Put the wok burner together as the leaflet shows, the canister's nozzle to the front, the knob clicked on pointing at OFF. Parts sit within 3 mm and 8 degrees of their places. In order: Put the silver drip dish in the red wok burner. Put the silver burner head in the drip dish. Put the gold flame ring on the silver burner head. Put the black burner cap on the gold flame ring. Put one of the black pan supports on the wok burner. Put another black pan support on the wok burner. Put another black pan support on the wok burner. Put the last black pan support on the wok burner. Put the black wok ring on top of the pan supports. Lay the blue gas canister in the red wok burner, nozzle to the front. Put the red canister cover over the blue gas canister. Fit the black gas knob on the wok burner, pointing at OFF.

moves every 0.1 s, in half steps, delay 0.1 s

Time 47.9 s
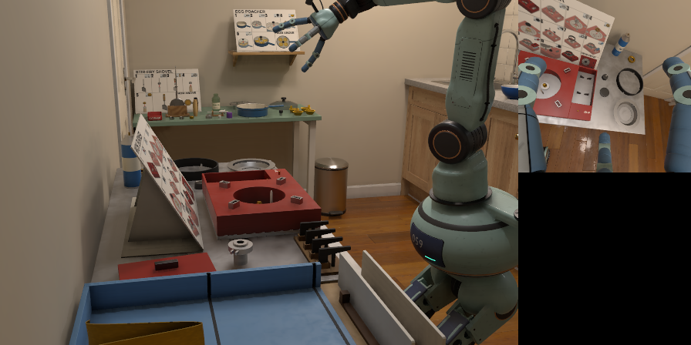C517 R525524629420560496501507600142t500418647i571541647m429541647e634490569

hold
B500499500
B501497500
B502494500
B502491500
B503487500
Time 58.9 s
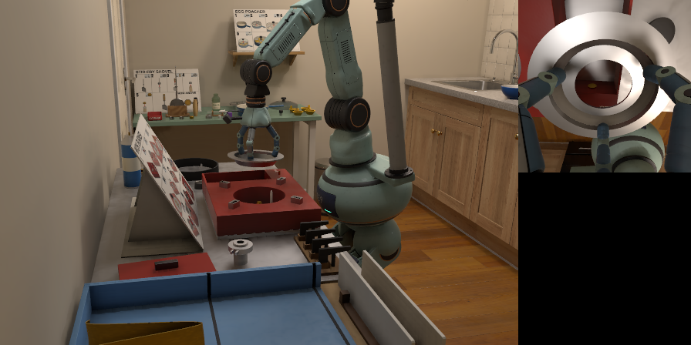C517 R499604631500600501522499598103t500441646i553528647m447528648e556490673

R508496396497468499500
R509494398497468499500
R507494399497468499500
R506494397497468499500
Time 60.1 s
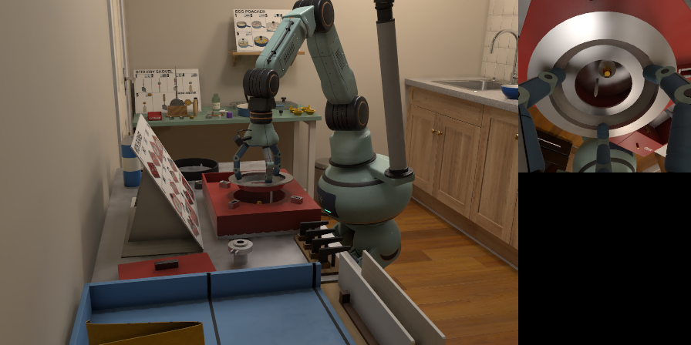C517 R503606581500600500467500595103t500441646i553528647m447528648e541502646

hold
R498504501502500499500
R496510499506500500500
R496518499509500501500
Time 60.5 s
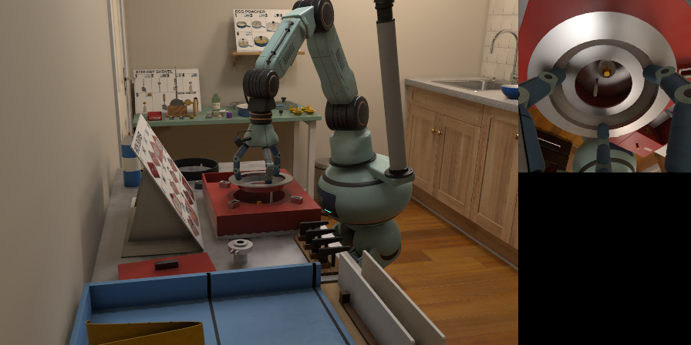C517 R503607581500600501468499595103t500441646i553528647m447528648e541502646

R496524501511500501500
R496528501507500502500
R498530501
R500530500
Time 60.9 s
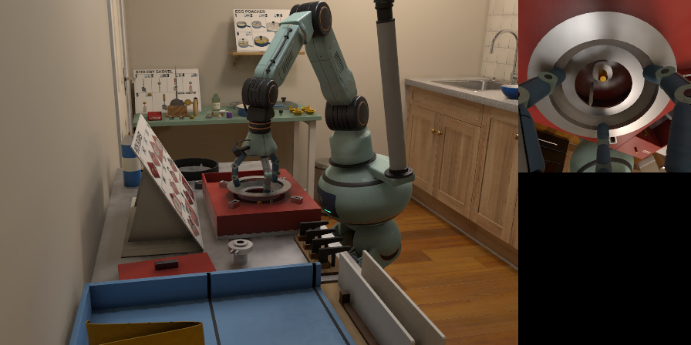C517 R502612581499600507468493594103t500441646i553528647m447528648e539505642

R500526500
R500518500
R501512502
R501506502
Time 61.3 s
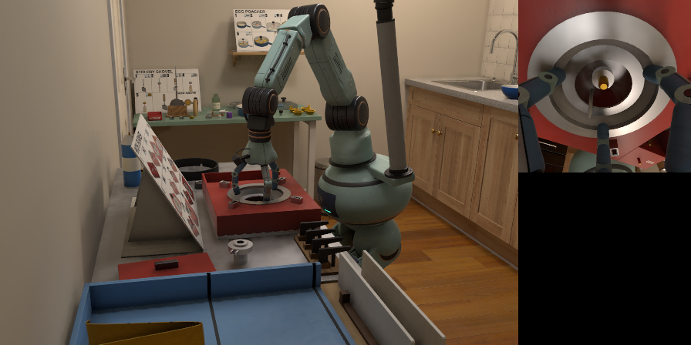C517 R502617581499600507468493594103t500441646i553528647m447528648e538507640

R500504500
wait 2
Rt500505501i495500500m508498499
hold
Rm504501499
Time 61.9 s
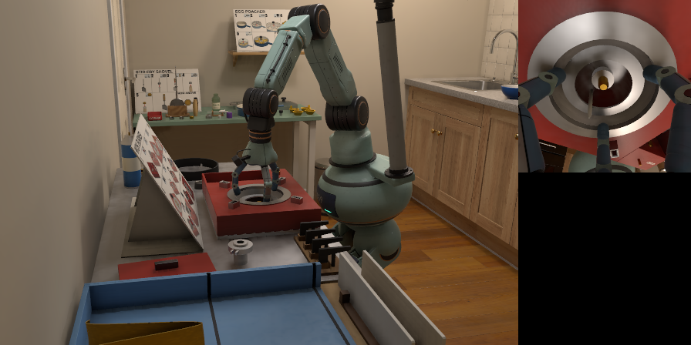C517 R502618581498600507468493594101t500442646i552528647m449528647e538507640

Ri496499500m503499500
Ri496498500
Rt500497500i500500499m501499500
Rt500508500i488493499m513493499
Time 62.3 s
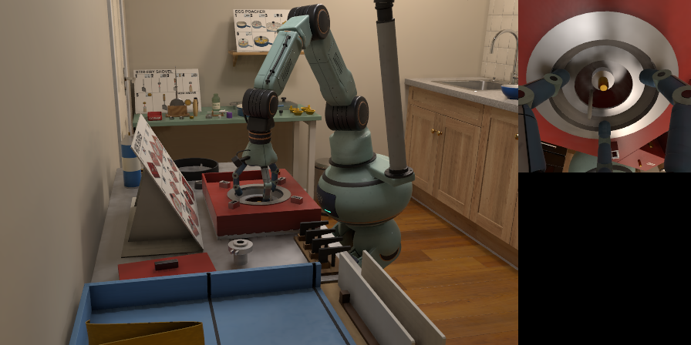C517 R502618581499600507468493594092t500445647i547527647m454526647e537507640

Rt500503500i498499500m501500500
R500498500t500508499i491495499m509495499
R500484500i498499500m500499500
R501468497t500504500m501499500
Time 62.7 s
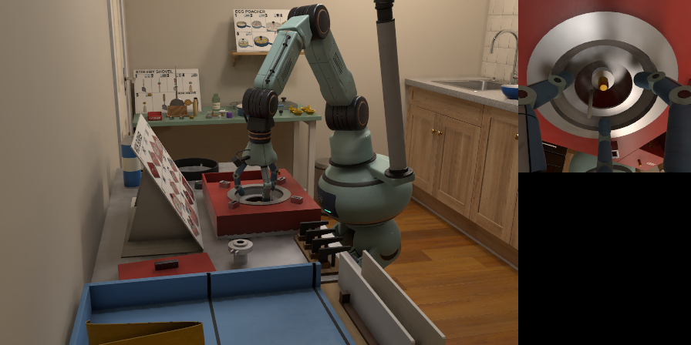C517 R502618581499600507468493594077t500451647i540523646m461523646e537507640

R501452483499496503500t500506499i492496499m507496499
R496446461497490509500t500501500i500500501m499501500
R494466430494484519500i502501500
R493490401492478526500
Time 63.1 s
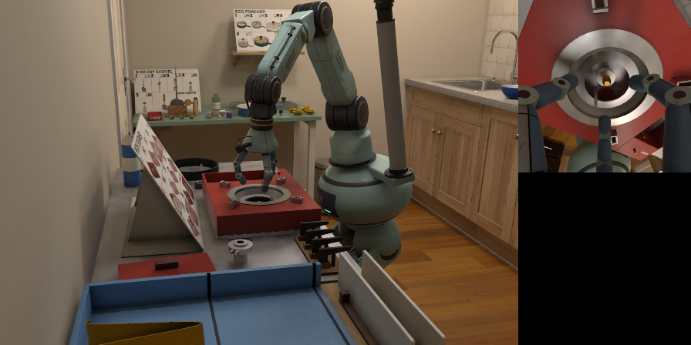C517 R501607575493600505463493593070t500456646i536521646m463521646e540505641

R491502387490474528500i502501500
R491506387491472530500
R491504389492472532500
R492504387494474533500
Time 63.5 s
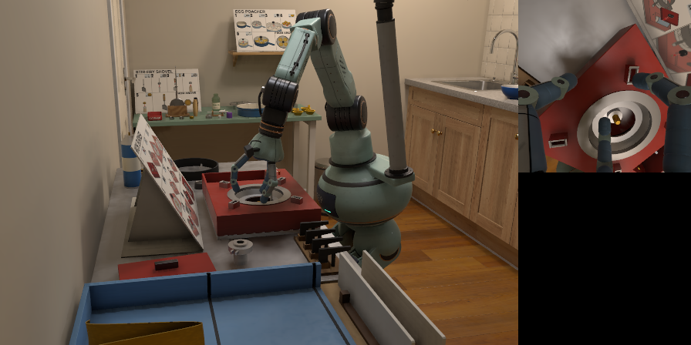C517 R499607551472596495448489585075t500455646i539523646m461523646e542511630

R492506387494474533500
R491506389494474533500
R490508398497478530500
R489514413499482528500
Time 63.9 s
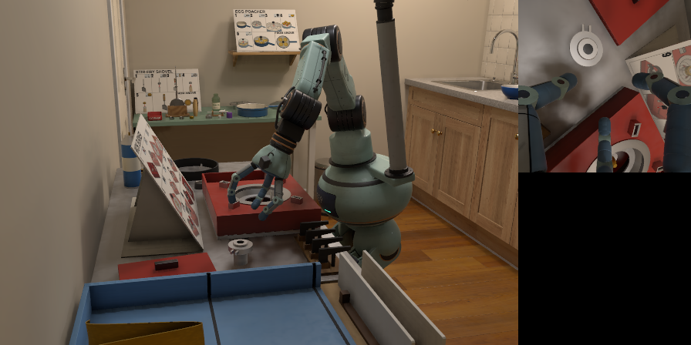C517 R497608526452587485437477574075t500454646i539523647m460523646e545522616

R489518440498486520500
R489520466497492511500
R491514486
hold
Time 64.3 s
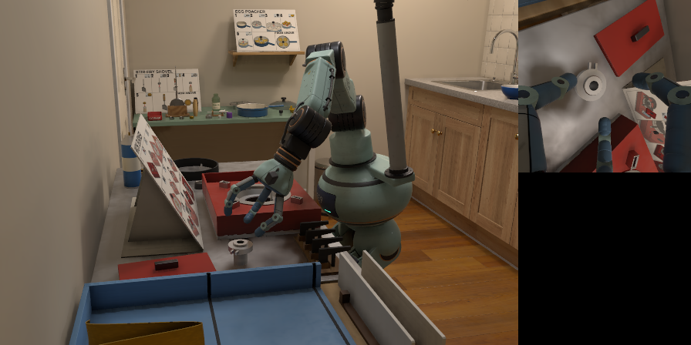C517 R495611515444581481434470569075t500454646i539523647m460523646e547532607

hold
hold
R493512498
R484524495
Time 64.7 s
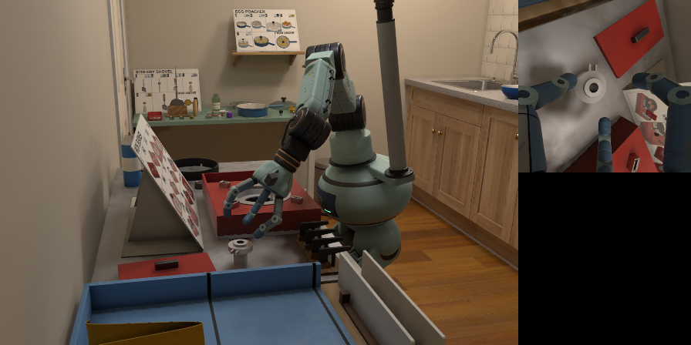C517 R494612515443580480434470569075t500454646i539523647m460523646e547533607

R479536492
R479540492
R482538495
R486530496
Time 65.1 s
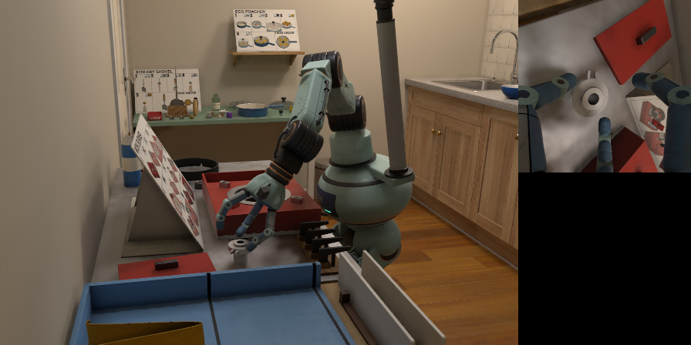C517 R490620513443580481434470569075t500454646i539523647m460523646e545538604

R492516496
R497506499
hold
hold
Rt500511500i491495500m509495500
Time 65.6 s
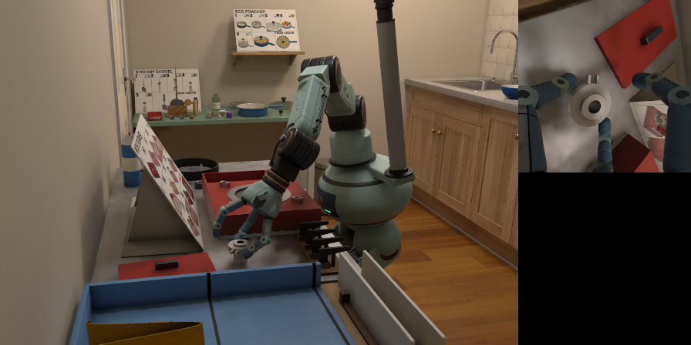C517 R488623513443580480434470569075t500454646i539523647m460523646e544541603

Rt500503500i495497500m504497500
Rt500503500m503498500
Ri496497500
Rt500506499i493496499m507496499
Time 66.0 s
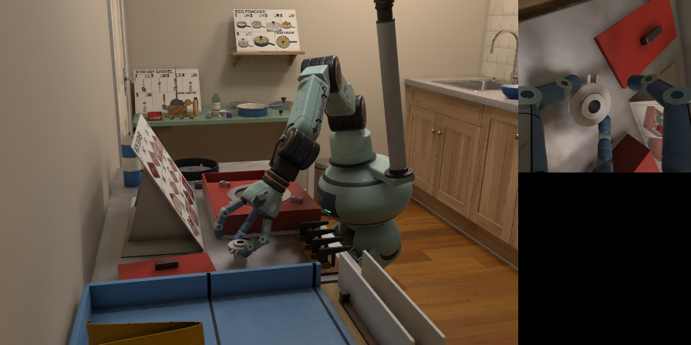C517 R488623513443580480434470569065t500459646i534520647m465520646e544541603

Rt500512498i487493497m513492497
Rt500515497i485492495m518490495
Rm515489495
Rt500515496i492495497m515485494
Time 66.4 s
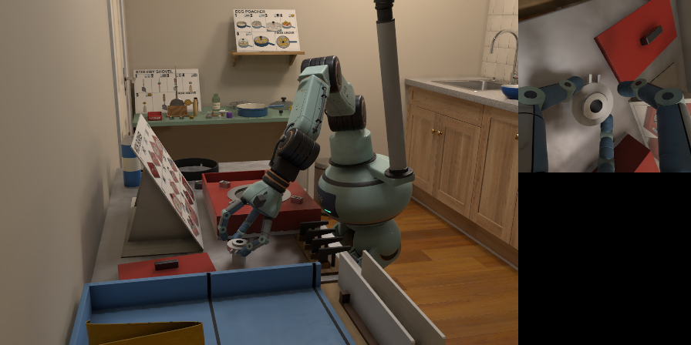C517 R488623513443580480434470569049t500463646i520512643m470522646e544541603

Rt500513497i498499500m510484496
Rt500510498i503502502m507486497
Rt500508498i507504503m504487498
Rt500506499i508504503m503489499
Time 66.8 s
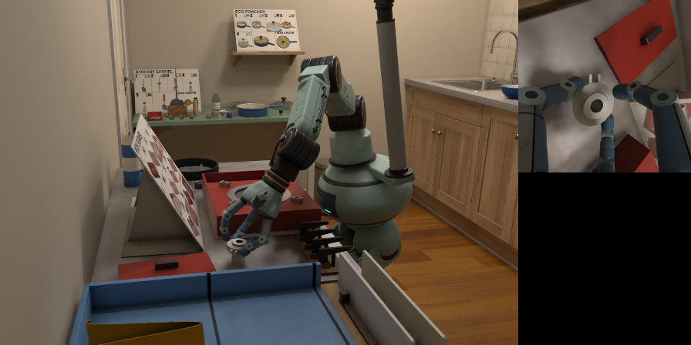C517 R488623513443580480434470569047t500463647i518511643m470522646e544541603

R500492500t500505499i508504502m502492499
R500478500i505503501
R501456504504492499500i501501500m506492498
R502438512511480494500t500509498i496498499m510490497
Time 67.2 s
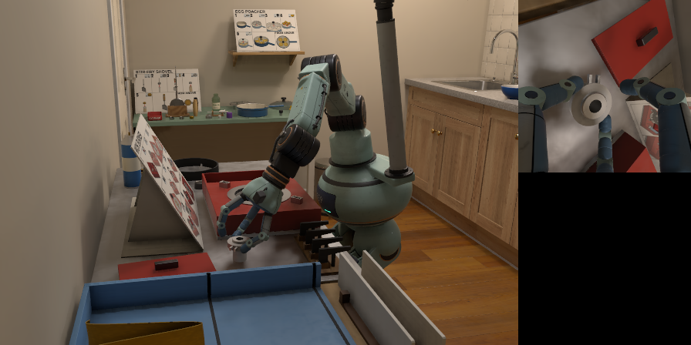C517 R488619513443580480434470568055t500462647i526515645m466520647e544540604

R504432524517466488500t500511497i493496498m513489496
R505436534522452482500
R508448544522446482500i497498499m511489496
R510462551519442481500t500509498i501501500m508489497
